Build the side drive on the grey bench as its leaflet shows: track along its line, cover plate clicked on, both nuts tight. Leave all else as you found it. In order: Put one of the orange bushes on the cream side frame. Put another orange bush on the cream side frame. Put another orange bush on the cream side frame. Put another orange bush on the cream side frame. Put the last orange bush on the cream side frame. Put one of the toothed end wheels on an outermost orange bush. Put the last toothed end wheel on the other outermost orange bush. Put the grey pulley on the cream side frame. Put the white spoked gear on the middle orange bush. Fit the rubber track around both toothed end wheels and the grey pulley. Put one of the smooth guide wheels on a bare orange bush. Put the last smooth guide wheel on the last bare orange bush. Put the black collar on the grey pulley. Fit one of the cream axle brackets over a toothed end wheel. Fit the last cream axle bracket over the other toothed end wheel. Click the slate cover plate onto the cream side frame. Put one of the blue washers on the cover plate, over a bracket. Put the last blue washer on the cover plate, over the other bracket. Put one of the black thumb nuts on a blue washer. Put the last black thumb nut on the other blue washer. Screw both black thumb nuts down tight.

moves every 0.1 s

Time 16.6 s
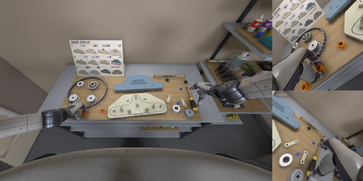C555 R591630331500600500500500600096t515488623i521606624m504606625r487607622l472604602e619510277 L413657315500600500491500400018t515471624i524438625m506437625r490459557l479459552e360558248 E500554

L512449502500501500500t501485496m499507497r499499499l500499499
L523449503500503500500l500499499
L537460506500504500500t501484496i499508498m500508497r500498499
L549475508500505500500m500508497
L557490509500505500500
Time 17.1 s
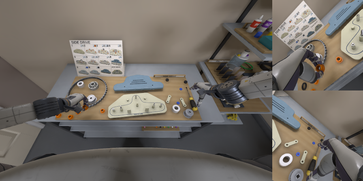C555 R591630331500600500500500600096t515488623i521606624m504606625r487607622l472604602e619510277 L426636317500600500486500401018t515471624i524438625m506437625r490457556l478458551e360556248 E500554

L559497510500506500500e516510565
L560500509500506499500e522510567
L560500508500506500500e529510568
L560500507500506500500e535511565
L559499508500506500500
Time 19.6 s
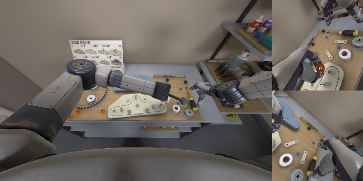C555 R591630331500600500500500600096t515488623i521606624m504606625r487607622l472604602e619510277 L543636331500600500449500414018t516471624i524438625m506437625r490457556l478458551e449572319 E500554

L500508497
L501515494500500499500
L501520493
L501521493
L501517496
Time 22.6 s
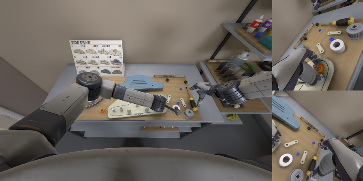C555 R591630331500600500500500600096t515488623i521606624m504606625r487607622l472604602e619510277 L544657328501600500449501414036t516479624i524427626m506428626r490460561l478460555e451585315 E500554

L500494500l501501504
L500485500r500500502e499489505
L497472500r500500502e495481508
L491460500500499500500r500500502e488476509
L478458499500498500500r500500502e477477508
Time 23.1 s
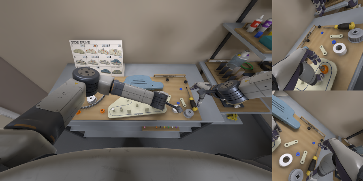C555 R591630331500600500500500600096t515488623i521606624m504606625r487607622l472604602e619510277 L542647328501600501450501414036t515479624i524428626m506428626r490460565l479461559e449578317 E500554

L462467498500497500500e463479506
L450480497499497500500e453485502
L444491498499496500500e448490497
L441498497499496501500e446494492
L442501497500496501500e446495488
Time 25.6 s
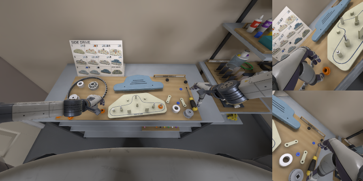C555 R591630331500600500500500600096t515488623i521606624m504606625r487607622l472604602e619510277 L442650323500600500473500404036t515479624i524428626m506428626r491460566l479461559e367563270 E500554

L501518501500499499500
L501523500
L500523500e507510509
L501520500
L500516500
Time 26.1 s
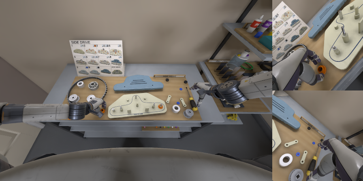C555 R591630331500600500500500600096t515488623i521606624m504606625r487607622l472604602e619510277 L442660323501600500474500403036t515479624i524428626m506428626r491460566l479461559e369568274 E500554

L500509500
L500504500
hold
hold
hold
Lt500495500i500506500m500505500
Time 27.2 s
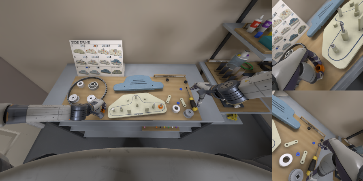C555 R591630331500600500500500600096t515488623i521606624m504606625r487607622l472604602e619510277 L442663323501600500474500403021t515473624i524438625m506436625r491460566l479461559e370569274 E500554

Lt500501500i499504500m500499500
Lt500496499i499501500m500501499
Lt501489497i499503499m500505498r500500498l500499498
Lt501486496i499504498m500506498r500500497l501500497
Lt501488497l501500497
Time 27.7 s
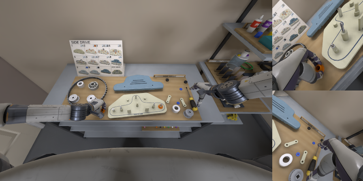C555 R591630331500600500500500600096t515488623i521606624m504606625r487607622l472604602e619510277 L442663323501600500474500403018t515471624i523439625m506436625r491460564l479461557e370569274 E500554

Li499505498m500506498r500500497l501500497
Lr499500497
Ll500500498
Lr500500497l500500498
L500498500
L500490500i500505499r500499497l500499498
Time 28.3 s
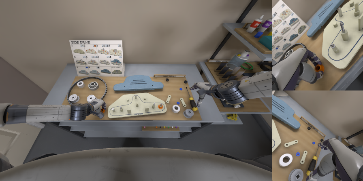C555 R591630331500600500500500600096t515488623i521606624m504606625r487607622l472604602e619510277 L442663323501600500474500403018t515471624i523439625m506437625r490460559l479461554e370569274 E500554

L501478500
L508465502500501500500
L518458506r500499499l500499499
L533466511500502500500e513490527
L546479515499503501500
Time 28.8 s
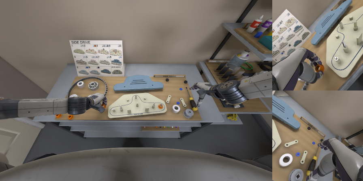C554 R591630331500600500500500600096t515488623i521606624m504606625r487607622l472604602e619510277 L449647325501600500473501404018t515471624i524439625m506437625r490459557l478459552e370564277 E500554

L555490518499504501500r499499499l500499499
L557496519500504500500
L557499518500504500500e543509546
L556499517500504500500e546505543
L557497519500504500500
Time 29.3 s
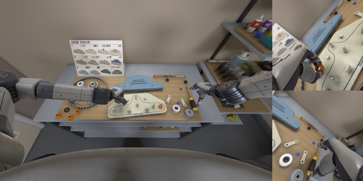C555 R591630331500600500500500600096t515488623i521606624m504606625r487607622l472604602e619510277 L477644334500600499466499406018t515471624i524439625m506437625r490458556l478458551e391567301 E500554

L557498519500504499500
L556498519500504499500e550506528
L555499517501504500500e551504525
L553498517501504500500t501487497i499506498m500507497r500499500e549502521
L550498516500503500500t501485496m500508497e545503516
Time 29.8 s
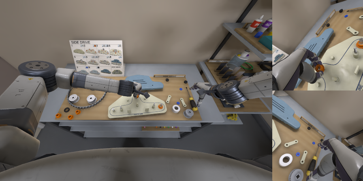C555 R591630331500600500500500600096t515488623i521606624m504606625r487607622l472604602e619510277 L505644343500600499460499409018t515471624i524439625m506437625r490458556l478458551e415569315 E500554

L539498513500503499500e536501511
L527499509i498507498e524502506
L512500505t501484496m499509497
L504500501
hold
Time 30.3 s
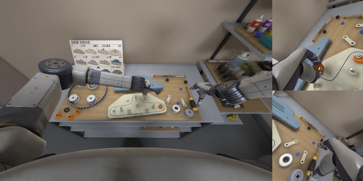C555 R591630331500600500500500600096t515488623i521606624m504606625r487607622l472604602e619510277 L517643347500600499457500410018t515471624i523439625m506437625r490457556l478458551e426570318 E500554

hold
L500500500
L501504499
L502511496501500500500
L502517494
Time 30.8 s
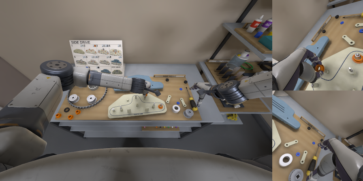C555 R591630331500600500500500600096t515488623i521606624m504606625r487607622l472604602e619510277 L517646346501600500457500410018t515471624i523439625m506437625r490457556l478458551e427571317 E500554

L502520493501500500500
L501518496501500500500
L501515498
L500511500
L500511499
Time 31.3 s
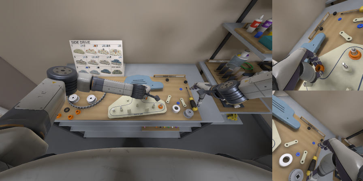C555 R591630331500600500500500600096t515488623i521606624m504606625r487607622l472604602e619510277 L518654344501600501457501410018t515471624i523439625m506437625r490457556l478458551e428577316 E500554

L500511500e502504499
L500511500e503502500
L500508500e502502500
hold
hold
hold
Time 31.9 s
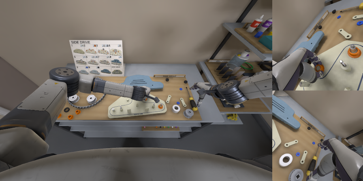C555 R591630331500600500500500600096t515488623i521606624m504606625r487607622l472604602e619510277 L518657344501600501457501410018t515471624i523439625m506437625r490457556l478458551e429579316 E500554

Lt500492498i500504499m500504498
Lt499500500i500501500m500501500
Lt500502500i500498500m500498500
Lt500504500i499496500m500496500
Lt500508500i500489500m500491500r500501502l500501501
Li500489500r500500504l501503503
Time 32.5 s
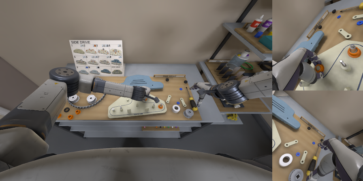C555 R591630331500600500500500600096t515488623i521606624m504606625r487607622l472604602e619510277 L518657344501600501457501410027t515476625i523434625m506432625r490457556l478458551e429579316 E500554

Lt500503500i500493500r500501504l500501504
Li500498500m501499500r500503504l500501503
Lr500502504l501501505
Lr500502504
Lr500500502l501500504
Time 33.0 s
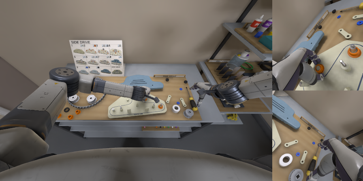C555 R591630331500600500500500600096t515488623i521606624m504606625r487607622l472604602e619510277 L518657344501600501457501410036t515479625i524428625m507427625r490460563l479461558e429579316 E500554

Lr500500502l500500502
L500495500
L500486500r500499502
L494475499500499500500
L483466496500498500500
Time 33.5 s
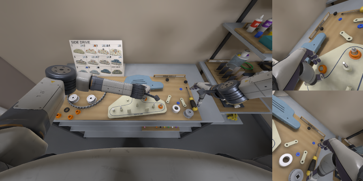C555 R591630331500600500500500600096t515488623i521606624m504606625r487607622l472604602e618510277 L516650344501600501458501409036t515479625i524428625m507427625r490460566l478461560e427576316 E500554

L469469492500496500500e469480497
L455481489500493500500e460485491
L447494486500491500500e454492485
L444499486500491500500e453497480
L443501485499491501500e453496477
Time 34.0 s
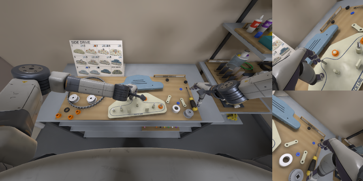C555 R591630331500600500500500600096t515488623i521606624m504606625r487607622l472604602e619510277 L493644338501600502470502405036t515479625i524428625m507427625r490459566l478461560e407570311 E500554

L444501486499492501500e455495474
L445500486499492500500e456493471
L444500486500491500500e456493467
L444500485500491500500
L444500485500491501500
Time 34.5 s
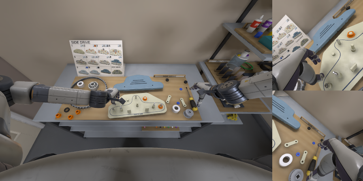C555 R591630331500600500500500600096t515488623i521606624m504606625r487607622l472604602e619510277 L465644331501600501484501401036t515479625i524428625m507427625r490459566l478461560e385567295 E500554

L444500485499491501500
L445501486499491500500e464488454
L445501486500492500500e468486452
L444500486500492500500
L444500486500491501500
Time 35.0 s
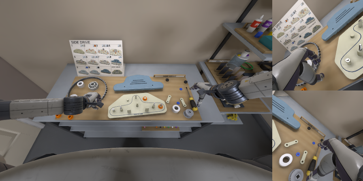C555 R591630331500600500500500600096t515488623i521606624m504606625r487607622l472604602e619510277 L437644324500600501499501400036t515479625i524428625m507427625r490459566l478461560e367562271 E500554

L444500486499491500500
L444500486499491500500
L444500486500491500500
L444500485500491501500
L443500485500491501500
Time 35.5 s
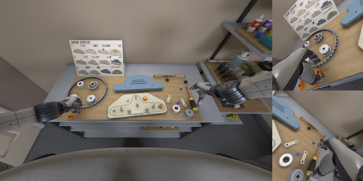C555 R591630331500600500500500600096t515488623i521606624m504606625r487607622l472604602e619510277 L409644317500600500515500401036t515479625i524428625m507427625r490459566l478461560e360556244 E500554

L447503486500492500500
L450508487500492500500
L462513491500494500500
L477516495
L491514498499499500500
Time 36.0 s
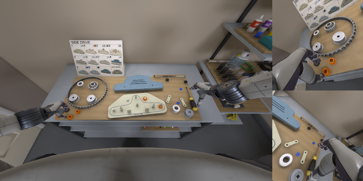C555 R591630331500600500500500600096t515488623i521606624m504606625r487607622l472604602e619510277 L390649312500600500524500403036t515479625i524428625m507427625r490459566l478461560e359552231 E500554

L498508500
L500502500500499500500
hold
hold
L500509500
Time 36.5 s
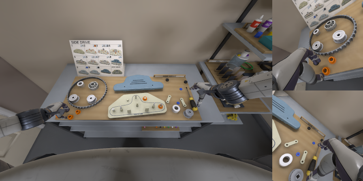C555 R591630331500600500500500600096t515488623i521606624m504606625r487607622l472604602e619510277 L389650312500600500525500403036t515479625i524428625m507427625r490459566l478461560e359552232 E500554

L500517501
L500523501
L500523501
L500521500
L500516500
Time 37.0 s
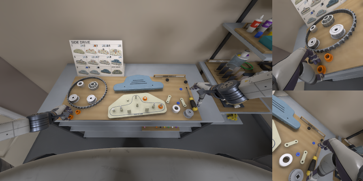C555 R591630331500600500500500600096t515488623i521606624m504606625r487607622l472604602e619510277 L389661312500600500525500403036t515479625i524428625m507427625r490459566l478461560e359555239 E500554

L500510499
hold
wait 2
Lt500494500i500505500m500505500
hold
Li500505500m500505500
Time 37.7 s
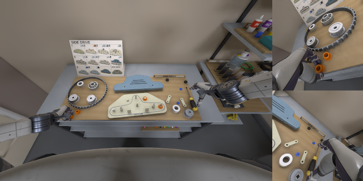C555 R591630331500600500500500600096t515488623i521606624m504606625r487607622l472604602e619510277 L390663312500600500525500403029t515475625i524431626m507431626r490459566l478461560e359556241 E500554

Lt500495500i500506500m500506500
Lt500495500i500505500m500505500
Lt500495500i500506500m500506500
Lt500500499i500506500m500500499
Lt500494498i500502499m499503498r500500499
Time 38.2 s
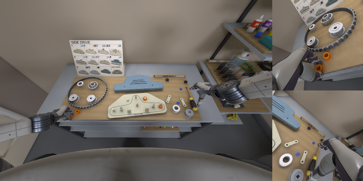C555 R591630331500600500500500600096t515488623i521606624m504606625r487607622l472604602e619510277 L389662312500600500525500403020t515472625i524438626m507436626r490459566l478461560e359556241 E500554

Lt501487496i499504498m499505497r500500497l501499498
Lt502482495i499505497m499508497
Lt502486496i499505498m500506498r500500497l501500497
Lt501488497m500507498r500500497l501500498
Ll500500498
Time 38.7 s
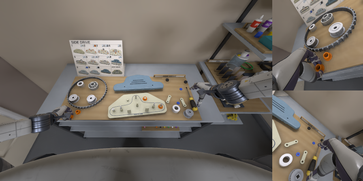C555 R591630331500600500500500600096t515488623i521606624m504606625r487607622l472604602e619510277 L390663312500600500525500403018t515470624i524437625m506436625r490460563l479461556e359556241 E500554

Lr500500497l500500498
hold
L500498500r500499497l500499498
L500490500
L500480500r500499497l500499498
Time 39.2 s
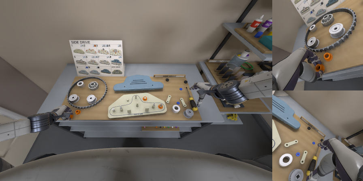C555 R591630331500600500500500600096t515488623i521606624m504606625r487607622l472604602e619510277 L390660312500600500525500403018t515470624i524438625m506436625r490459559l479460553e359556240 E500554

L503466501
L508456502500502501500
L521456503500504500500r500499499l500499499
L534462506500506500500
L545474509500508500500t500486496i499507498l500499499
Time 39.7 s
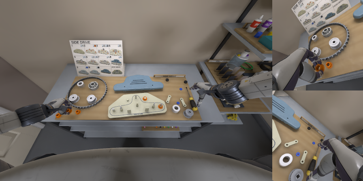C555 R591630331500600500500500600096t515488623i521606624m504606625r487607622l472604602e619510277 L399641314500600500519500402018t515470624i524438625m506436625r490458557l478458552e359552232 E500554

L552486510500509500500r499499499
L555495510500510500500
L556498511500510500500e503513548
L556499511500510500500e506511553
L556499511500510500500
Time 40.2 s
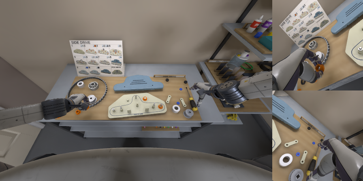C555 R591630331500600500500500600096t515488623i521606624m504606625r487607622l472604602e619510277 L427638319499600500502500400018t515470624i524438625m506436625r489457556l478458551e361557252 E500554

L556499510500510500500
L557499510499510499500
L556498510500510499500e525511555
L556499510500510500500e530511555
L556499511500510500500e534510553
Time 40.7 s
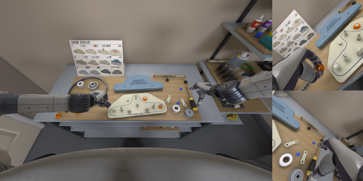C555 R591630331500600500500500600096t515488623i521606624m504606625r487607622l472604602e619510277 L455638324499600500485500401018t515470624i524438625m506436625r489457556l478458551e372563279 E500554

L557499511500510500500e537510550
L556498511500510500500e538508545
L555498510500510500500e541507541
L556499509500510499500e544505538
L556499510500510499500
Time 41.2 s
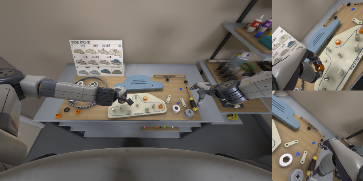C555 R591630331500600500500500600096t515488623i521606624m504606625r487607622l472604602e619510277 L483637329500600500468500405018t515470624i524438625m506436625r489457556l478458551e392567302 E500554

L553498510500510500500
L548498509500509500500
L537499506500506500500
L525500504500504499500e521501510
L512500502e511499505
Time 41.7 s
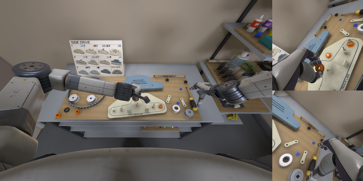C555 R591630331500600500500500600096t515488623i521606624m504606625r487607622l472604602e619510277 L502637332500600499457499410018t515470624i524438625m506436625r489457556l478458551e409569312 E500554

hold
hold
hold
hold
L501507497501501501500
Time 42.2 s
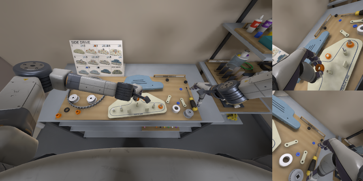C555 R591630331500600500500500600096t515488623i521606624m504606625r487607622l472604602e619510277 L502637332500600500457500410018t515470624i524438625m506436625r489457556l478458551e410569313 E500554

L502514494502501501500
L503519493502500501500
L502519494
L501517496
L500513498
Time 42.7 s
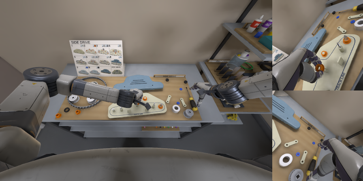C555 R591630331500600500500500600096t515488623i521606624m504606625r487607622l472604602e619510277 L503645330499600502457501410018t515470624i524438625m506436625r489457556l478458551e412575312 E500554

L500512500e503504500
L500511500
L500511500
L500510500
L500511500
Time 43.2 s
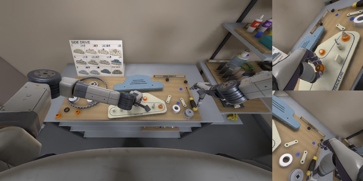C555 R591630331500600500500500600096t515488623i521606624m504606625r487607622l472604602e619510277 L503651330499600502457501410018t515470624i524438625m506436625r489457556l478458551e413577312 E500554

L500511500
L500511500
L500510500t502486496i498507498m500508497
L500511500
L500510500
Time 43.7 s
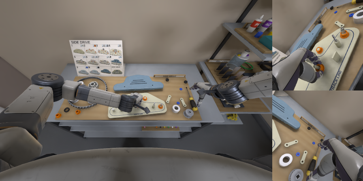C555 R591630331500600500500500600096t515488623i521606624m504606625r487607622l472604602e619510277 L503656329499600502457501410018t515470624i523438625m506436625r489457556l478458551e414581310 E500554

hold
L500502500
Lt500488497i499506498m500507497
hold
hold
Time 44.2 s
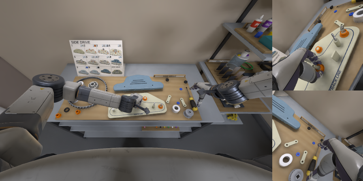C555 R591630331500600500500500600096t515488623i521606624m504606625r487607622l472604602e619510277 L503657330499600502457501410018t515471624i523438625m506436625r489457556l478458551e414582310 E500554

Lt500493498i500503499m500503499
Lt500499500i500499500m500500501
Lt500502500i500497500m500498500
Lt500504500i500496500m500496500
Lt500508499i500492500m500492499r500501502l500501501
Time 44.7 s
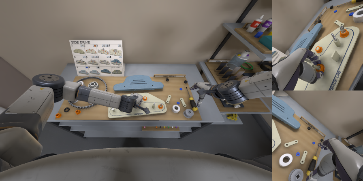C555 R591630331500600500500500600096t515488623i521606624m504606625r487607622l472604602e619510277 L503657330499600502457501410025t515474624i523434625m506433625r489457556l478458551e414582310 E500554

Lt500506500r501503503l501502505
Lr500502506l500501503
Li500498500m500499500r500501504l501501505
Ll501501504
Lr500500502
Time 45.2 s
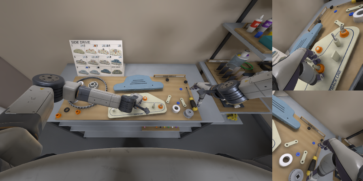C555 R591630331500600500500500600096t515488623i521606624m504606625r487607622l472604602e619510277 L503657330499600502457501410036t515479624i523428625m506428625r490460562l479461558e414582310 E500554

L500495500r500500502l500501502
L500485500r500500502l500500502e499488504
L497472500r500500502
L491460499500499501500r500500502
L479459497500496501500r500500502
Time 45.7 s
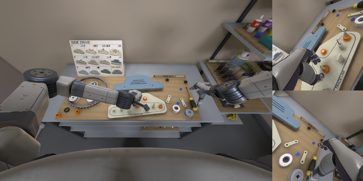C555 R591630331500600500500500600096t515488623i521606624m504606625r487607622l472604602e619510277 L501645329498600502458501409036t515479624i523428625m506428625r490460565l478461560e411576311 E500554

L464466496500492500500e467478490
L451480495500490499500e458482481
L445491494500489500500
L443498493500488500500
L443500493499488500500
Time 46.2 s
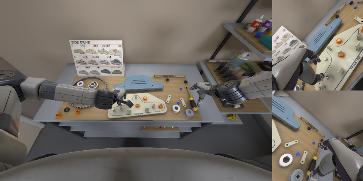C555 R591630331500600500500500600096t515488623i521606624m504606625r487607622l472604602e619510277 L476637326499600502475502403036t515479624i523428625m506428625r490460566l478461560e391568301 E500554

L443500493499488500500e456491460
L442500493500488500500e460487458
L443500494500488500500
L443500494500489500500
L443500494500489500500
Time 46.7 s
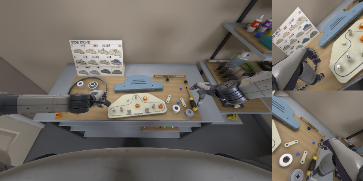C555 R591630331500600500500500600096t515488623i521606624m504606625r487607622l472604602e619510277 L447637323499600501495501400036t515479624i523428625m506428625r490460566l478461560e371563279 E500554

L442500493500488500500
L442500493500488500500
L442500493499488500500
L442500494499488500500
L443500494500488500500
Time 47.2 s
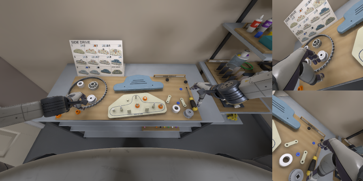C555 R591630331500600500500500600096t515488623i521606624m504606625r487607622l472604602e619510277 L418637320499600500516501401036t515479624i523428625m506428625r490460566l478461560e361557252 E500554

L442500494500488500500
L443500494500488500500
L442500493500488500500
L443500493500489500500e501493465
L443500493500489500500e502495470
